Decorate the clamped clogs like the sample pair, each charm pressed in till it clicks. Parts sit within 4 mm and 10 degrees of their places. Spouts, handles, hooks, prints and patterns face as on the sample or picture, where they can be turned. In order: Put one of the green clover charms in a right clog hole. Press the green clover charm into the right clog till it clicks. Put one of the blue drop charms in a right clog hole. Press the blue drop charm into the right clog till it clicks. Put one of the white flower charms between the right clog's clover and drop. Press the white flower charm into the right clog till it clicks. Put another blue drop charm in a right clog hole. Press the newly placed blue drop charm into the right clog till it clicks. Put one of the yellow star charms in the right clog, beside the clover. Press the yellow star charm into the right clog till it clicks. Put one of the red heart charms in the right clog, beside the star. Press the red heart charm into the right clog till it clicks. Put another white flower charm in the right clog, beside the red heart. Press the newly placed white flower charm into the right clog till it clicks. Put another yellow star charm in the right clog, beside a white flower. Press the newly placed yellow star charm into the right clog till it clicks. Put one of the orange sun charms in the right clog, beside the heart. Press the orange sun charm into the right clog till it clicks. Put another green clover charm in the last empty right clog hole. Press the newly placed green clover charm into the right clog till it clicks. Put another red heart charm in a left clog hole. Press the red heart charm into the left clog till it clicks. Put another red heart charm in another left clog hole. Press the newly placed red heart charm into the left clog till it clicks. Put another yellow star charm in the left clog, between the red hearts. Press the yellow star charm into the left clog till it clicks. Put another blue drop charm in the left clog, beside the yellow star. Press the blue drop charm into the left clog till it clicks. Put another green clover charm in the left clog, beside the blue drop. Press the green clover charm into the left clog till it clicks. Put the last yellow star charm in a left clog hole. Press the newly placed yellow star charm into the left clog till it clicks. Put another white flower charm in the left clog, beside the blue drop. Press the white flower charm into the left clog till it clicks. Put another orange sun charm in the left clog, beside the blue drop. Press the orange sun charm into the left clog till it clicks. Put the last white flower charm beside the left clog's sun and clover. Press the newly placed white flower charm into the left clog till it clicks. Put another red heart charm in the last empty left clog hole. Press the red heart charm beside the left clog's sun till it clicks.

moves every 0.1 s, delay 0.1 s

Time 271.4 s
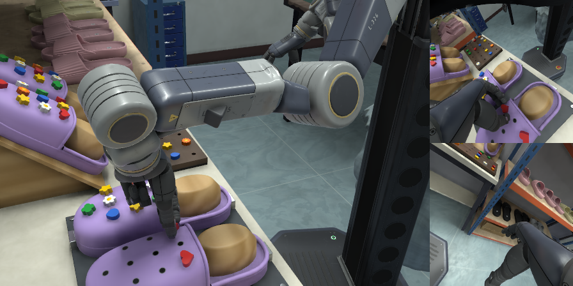C531 R549628561500600500400500491096t515488623i521606624m504606625r487607622l472604602e573574492 L483607372520596481514478403023t515473625i524437625m506433625r490458558l478459553e537565393

Lr500503504l500500503
Lr500502504l500500503
Lr500501504
L501500501t500493500i500505500m500505500r500500504l501502503
L501501501t500494500
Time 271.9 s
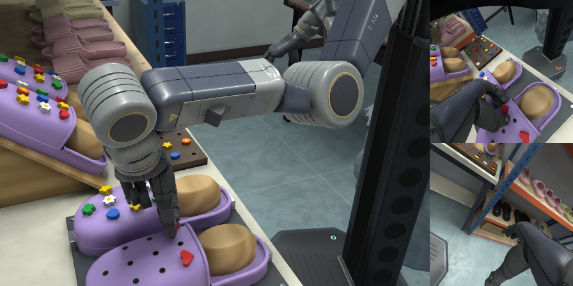C531 R549628561500600500400500491096t515488623i521606624m504606625r487607622l472604602e573574492 L483607372520596481515478403025t515474625i524433625m506434625r490460564l478460558e537565393

Lt500494500i500506500m500505500
L501500501t500499500i500506500m500505500
Li500506500m500500499
Lt500496499i500501500m500501500
Lt501491498i499501499m500502499r500499498l500499499
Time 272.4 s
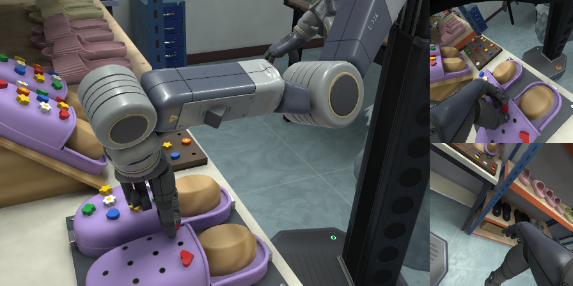C531 R550628561500600500400500491096t515488623i521606624m504606625r487607622l472604602e573574492 L483607372520596481514478403015t515470625i524442626m506438625r490460566l479461560e537565393

Lt501489497m500504499r500500497l500500497
L501499501500497500500t501491497i499502498l501500497
L501499501499492501500t501491498i500504499r500500497l501500497
L502499501497489502500m500505498r500500497l501499497
L502499501497488503500r500500497
